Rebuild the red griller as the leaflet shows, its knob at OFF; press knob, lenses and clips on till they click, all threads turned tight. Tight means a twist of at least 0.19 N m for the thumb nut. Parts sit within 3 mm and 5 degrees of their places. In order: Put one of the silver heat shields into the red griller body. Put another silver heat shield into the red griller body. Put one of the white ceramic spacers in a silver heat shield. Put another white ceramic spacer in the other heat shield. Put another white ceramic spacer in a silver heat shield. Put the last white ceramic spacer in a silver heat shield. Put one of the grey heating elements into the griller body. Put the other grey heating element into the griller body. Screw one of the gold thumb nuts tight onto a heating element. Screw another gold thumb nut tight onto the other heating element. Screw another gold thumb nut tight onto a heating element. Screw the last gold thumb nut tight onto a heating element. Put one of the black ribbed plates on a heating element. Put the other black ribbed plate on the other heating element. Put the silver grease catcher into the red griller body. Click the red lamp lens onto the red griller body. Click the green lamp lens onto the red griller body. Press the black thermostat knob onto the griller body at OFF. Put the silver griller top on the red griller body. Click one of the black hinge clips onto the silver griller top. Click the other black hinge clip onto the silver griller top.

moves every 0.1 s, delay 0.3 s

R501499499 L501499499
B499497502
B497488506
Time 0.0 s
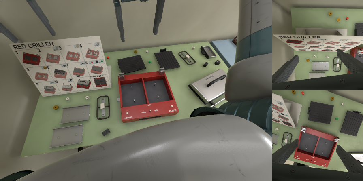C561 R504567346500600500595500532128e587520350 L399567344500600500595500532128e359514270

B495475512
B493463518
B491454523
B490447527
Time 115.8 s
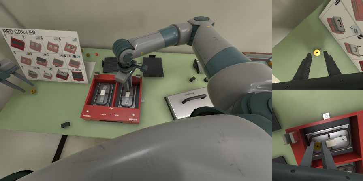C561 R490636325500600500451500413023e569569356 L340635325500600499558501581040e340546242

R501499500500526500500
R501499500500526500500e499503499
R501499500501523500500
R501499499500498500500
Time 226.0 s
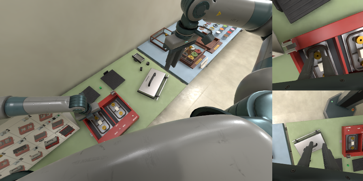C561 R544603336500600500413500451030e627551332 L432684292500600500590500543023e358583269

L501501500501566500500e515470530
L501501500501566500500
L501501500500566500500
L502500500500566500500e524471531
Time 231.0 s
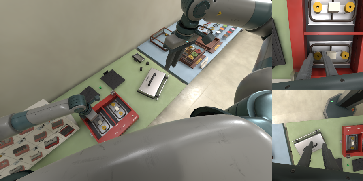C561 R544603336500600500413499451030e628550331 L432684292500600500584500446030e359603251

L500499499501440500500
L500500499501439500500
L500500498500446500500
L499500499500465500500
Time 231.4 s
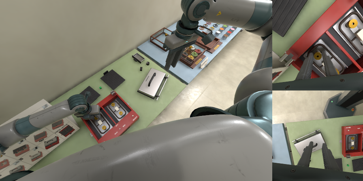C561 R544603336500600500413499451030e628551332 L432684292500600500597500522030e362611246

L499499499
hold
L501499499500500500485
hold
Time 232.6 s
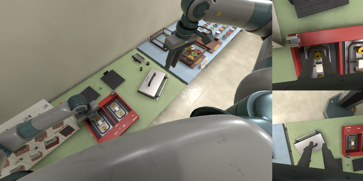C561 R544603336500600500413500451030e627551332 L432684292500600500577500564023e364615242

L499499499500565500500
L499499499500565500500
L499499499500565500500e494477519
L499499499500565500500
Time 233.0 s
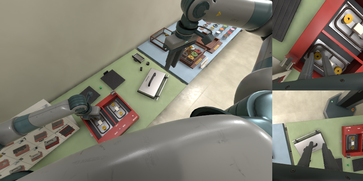C561 R544603336500600500413500451030e628551331 L432684292500600500599500489023e360608248

L499499499500565500500
L499499499500565500500e497477520
L499499499501565500500
L499499499501565500500
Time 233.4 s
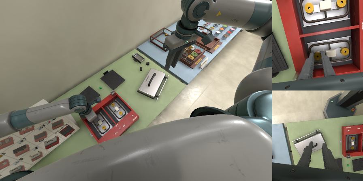C561 R544603336500600500413500451030e627551331 L432684292500600500567500426023e358600254

L499499499500565500500
L499499499500565501500e502477523
L499499499501565500500
L500499499501566500500
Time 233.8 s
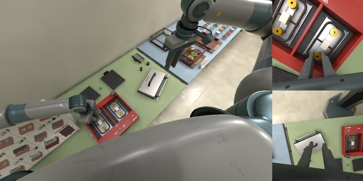C561 R544603336500600500413500451030e627551331 L432684292500600500481500402023e357592261

L500499499501566500500
L500499499501565500500e508472526
L500499499500565500500
L500499499500565500500
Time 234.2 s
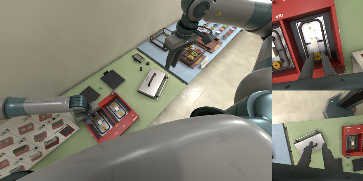C561 R544603336500600500413500451030e627550331 L432684292500600500415500447023e358583268

L500499499500565500500
L500499499501565500500
L500499499501565500500
L501499499500565500500
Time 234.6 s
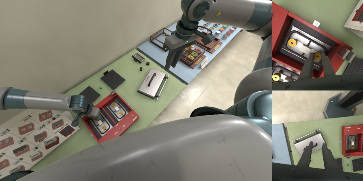C561 R544603336500600500413500451030e628551331 L432684292500600500401500516023e361573278

L500499499500557500500
L500499499500536500500
hold
hold
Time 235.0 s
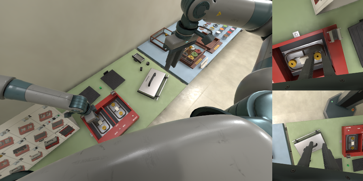C561 R544603336500600500413500451030e628551331 L432684292500600500453500588023e367563287

hold
L501499499500500500510
L501499499500500500507
hold
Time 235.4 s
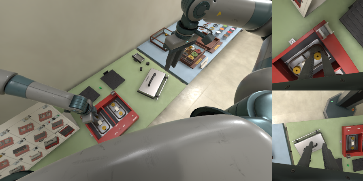C561 R544603336500600500413499451030e628550331 L432684292500600500474500596023e370559291

hold
L501499498500498500500
L501499498500482500500e488513487
L502499498500461500500e474535467
L500499498500446500500e468548454
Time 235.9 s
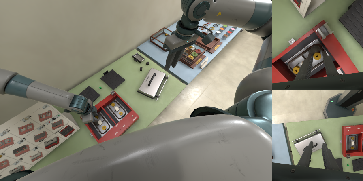C561 R544603336500600500413500451030e628550331 L432684292500600500474500597033e371559292

L499500498500440499500
L498500499501438500500
L499500499501438500500
L500500499500438500500
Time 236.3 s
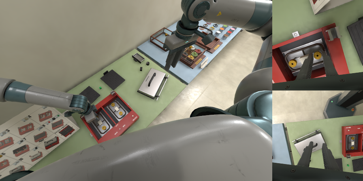C561 R544603336499600500413499451030e628550331 L432684292499600500440500580030e364568283

L500500499500438500500
L500500499500438500500
L499499499501439500500
L499499499501439500500
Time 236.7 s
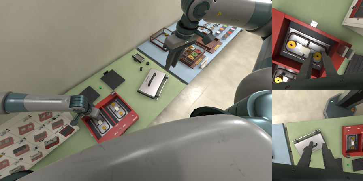C561 R544603336500600500413499451030e628550331 L432684292500600500401500514030e359579272

L499500499501439500500
L500500499500439500500
L500500499500439500500
L500499499500439500500
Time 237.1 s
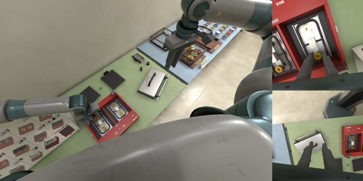C561 R544603336500600500413499451030e628550331 L432684292500600500419500441030e357588264

L500500498500438500500e503519485
L500500499500438500500
L500500499500439501500
L500499499500439501500
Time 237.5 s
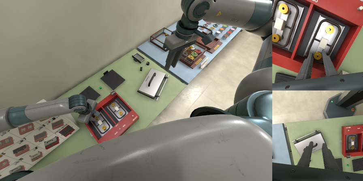C561 R544603336500600500413499451030e628551331 L432684292500600500484500401030e357596257

L500499499500439500500
L500499499501439500500
L500500499501439500500e507518485
L500500499500440500500e507515488
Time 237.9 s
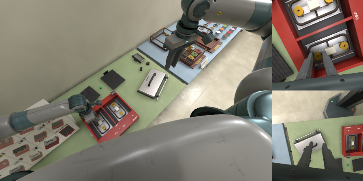C561 R544603336500600500413499451030e628550331 L432684292500600500558500418030e359603252

L500500499500440500500e506513490
L500500499500440500500
L500499499500440500500
L500499499500439500500
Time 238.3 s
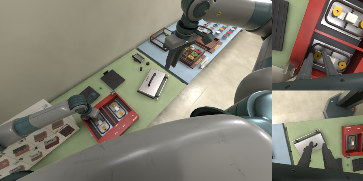C561 R544603336500600500413499451030e628551331 L432684292500600500598500482030e361610246

L499500499500440500500e512520485
L500500499501454500500
L500500499501475501500
hold
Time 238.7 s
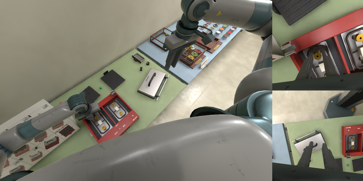C561 R544603336500600500413499451030e627550331 L432684292500600500584500555030e365617240

L499499499500499500485
hold
hold
hold
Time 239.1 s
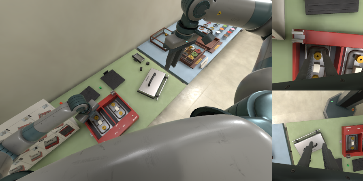C561 R544603336500600500413499451030e627550332 L432684292500600500554500584030e367621238

L500499499500501500491
L500499499500516500500
L500499499500539500500
L500499499500556500500
L500499499500563500500e487476519
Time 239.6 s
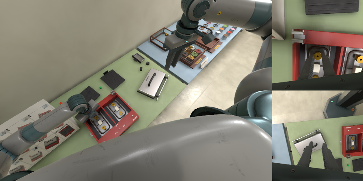C561 R544603336500600500413499451030e627550331 L432684292500600500555500584023e367620237

L500499499500565500500
L500499499500565500500
L499499498500565500500
L499499498500565500500e491477519
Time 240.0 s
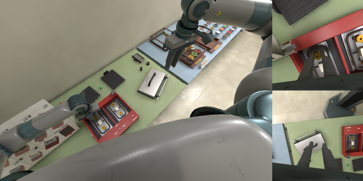C561 R544603336500600500413500451030e627550332 L432684292500600500592500539023e364615242

L499499498500565500500
L499499499500565500500
L499499499500565500500
L499499499500565500500e496477520
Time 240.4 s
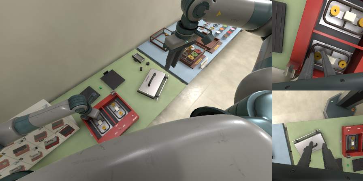C561 R544603336500600500413500451030e627551331 L432684292500600500591500459023e360607248

L499499499501565500500
L499499499501565500500
L499499499501565501500
L499499499501566501500
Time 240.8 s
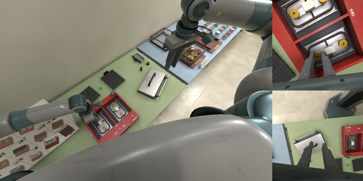C561 R544603336500600500413500451030e627551331 L432684292500600500532500405023e358599255

L499499499501566500500e501475523
L499499499500565500500
L499499499500565500500
L500499500500565500500
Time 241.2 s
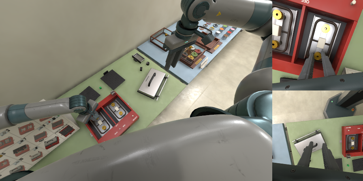C561 R544603336500600500413500451030e627551331 L432684292500600500452500412023e357591262

L500499500500565500500
L500499500500565500500
L500498500501565500500
L500498500501566500500
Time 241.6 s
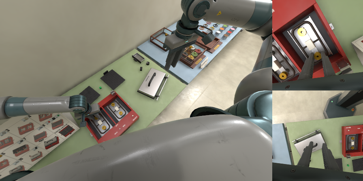C561 R544603336500600500413500451030e627550331 L432684292500600500403500476023e358582270

L500498500501566500500
L501498499500565500500
L500498499500549500500
L501498499500526500500
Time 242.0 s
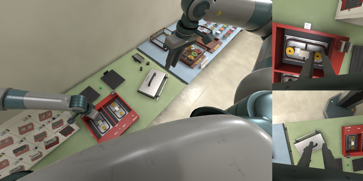C561 R544603336500600500413500451030e627550331 L432684292500600500416500555023e361573278

hold
hold
hold
L501498499500500500510
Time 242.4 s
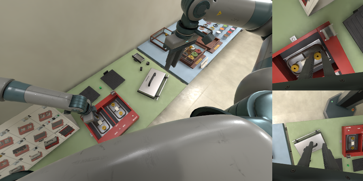C561 R544603336500600500413500451030e627550331 L432684292500600500465500594023e365564285

L501498499500500500507
hold
L500499499500485500500
L500499499500463500500
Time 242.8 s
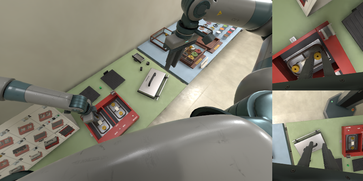C561 R544602336500600500413500451030e628550331 L432684292500600500466500594031e366564286

L500500498500446500500e482533469
L499500498501440500500
L498500498501439500500
L499500499501439500500
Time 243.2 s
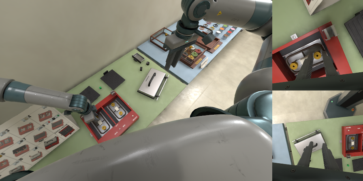C561 R544603336500600500413499451030e627550331 L432684292500600500450500586030e364566284

L501500499500438500500
L501500500500438500500
L500499499501438500500
L499500499501439500500
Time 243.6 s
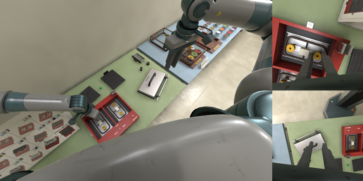C561 R544603336500600500413500451030e628550331 L432684292500600500404500528030e359578273

L499500498501439500500
L499500499500438500500
L500499499500438500500
L500499499500438500500
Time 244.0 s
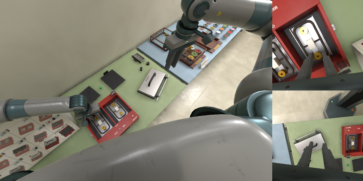C561 R544603336499600500413499451030e627550331 L432684292500600500412500452030e357587265

L500500499500439500500
L500500499500439500500
L499500499501439501500
L500499499501439501500
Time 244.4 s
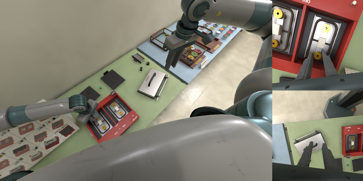C561 R544603336500600500413499451030e628551331 L432684292500600500472500404030e357595258

L500499499500438500500e506518486
L500500499500438500500
L500500499500439500500
L500500499500441500500e507516488
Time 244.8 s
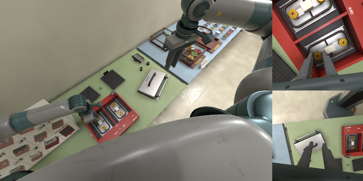C561 R544603336500600500413499451030e628551331 L432684292500600500547500412030e359603251

L500499499501441500500
L500499499500440500500e507515488
L500500499500439500500
L499500499500438500500
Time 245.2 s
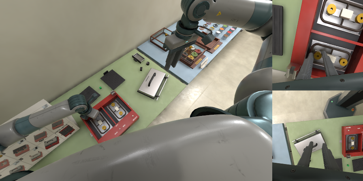C561 R544603336500600500413499451030e628551331 L432684292500600500595500470030e361610246

L500500499500438500500
L500499499501439500500e514521485
L500499499500452501500
L499500499500473501500
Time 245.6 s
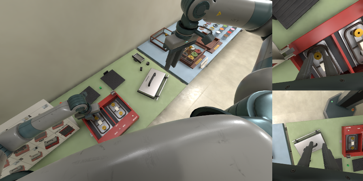C561 R544603336500600500413499451030e628551331 L432684292500600500590500544030e364616240

hold
L500500499501498500485
hold
hold
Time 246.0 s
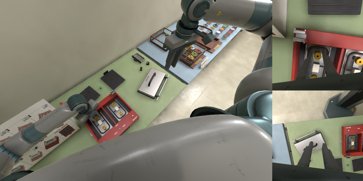C561 R544603336500600500413499451030e627550332 L432684292500600500548500588030e369622236

hold
L500499499500501500500
L500499499500515500500
L500499499500537500500
L500499499500555500500
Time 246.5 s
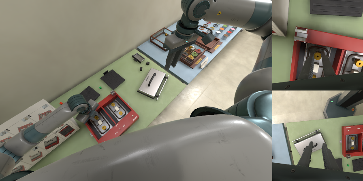C561 R544603336500600500413499451030e627550331 L432684292500600500546500589023e369623236

L500499498500563500500e485476519
L500499498500564500500
L500499498500565500500
L500499498500565500500
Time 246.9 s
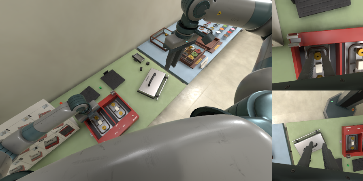C561 R544603336500600500413500451030e627550332 L432684292500600500575500566023e366619239

L499499498500565500500
L499499498500565500500e491476520
L499499498500565501500
L499499498500565501500
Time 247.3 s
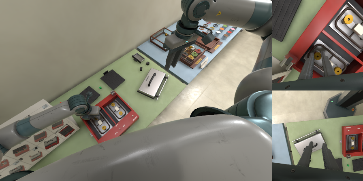C561 R544603336500600500413500451030e627550331 L432684292500600500599500490023e362611245

L499499498500565501500
L499498499500565500500
L499498499500565500500
L499498499500565500500e497476520
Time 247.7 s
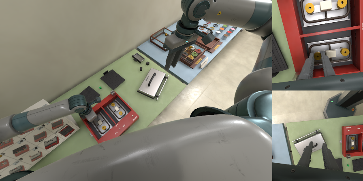C561 R544603336500600500413500451030e627550331 L432684292500600500560500420023e359603252

L499498499501565501500
L499498499501565500500
L499498499501566500500
L499498500500566500500e502474523
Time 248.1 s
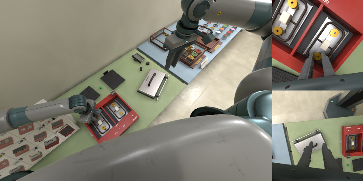C561 R544603336500600500413500451030e627550331 L432684292500600500482500402023e357595258

L499498500500565500500
L499498500501565500500
L500498500501565500500
L500498500501565500500
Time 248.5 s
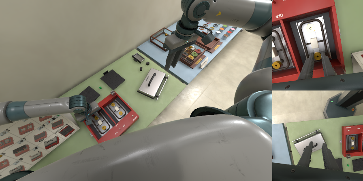C561 R544603336500600500413500451030e627551331 L432684292500600500415500447023e357587265

L500498500501565500500
L500498500501566500500
L501498500501565500500
L501498500500551500500
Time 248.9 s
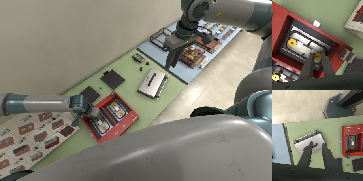C561 R544603336500600500413500451030e627551331 L432684292500600500403500525023e359578273

L501498500500529500500
hold
hold
hold
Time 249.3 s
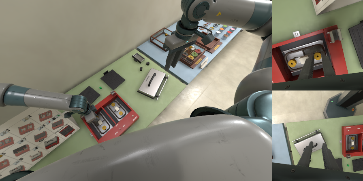C561 R544603336500600500413500451030e628551331 L432685292500600500449500586023e363569282

L501498499501499500510
L501498499501499500507
hold
hold
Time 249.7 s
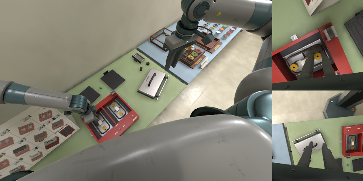C561 R544603336500600500413500451030e628551331 L432684292500600500458500591023e364568283

L500499499499495500500
L500499499499477500500
L500499499500457500500
L500500499500444500500
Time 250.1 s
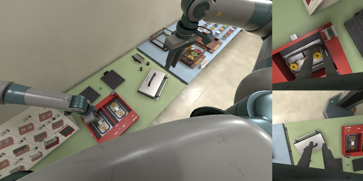C561 R544603336500600500413499451030e628551331 L432684292500600501457499590030e364568283

L499500498501439500500
L499500499501439500500
L500500499501439500500
L500500499500439500500
